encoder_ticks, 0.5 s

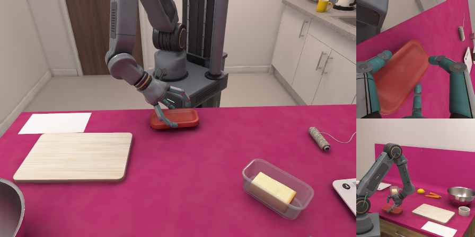R joints -20 32 130 35 63 -117, 284 254 53, -49 49 -72, 36 87 35, 91, tips 0 -63 147, 34 20 146, -47 34 146. Torso joints 542. Camera 820 740 541, -60 -55 -58, -67 74 0
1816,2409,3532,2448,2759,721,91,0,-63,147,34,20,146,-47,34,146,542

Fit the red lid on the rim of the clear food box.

1752,2288,3481,2461,2819,930,86,0,-59,146,46,26,147,-47,26,146,542
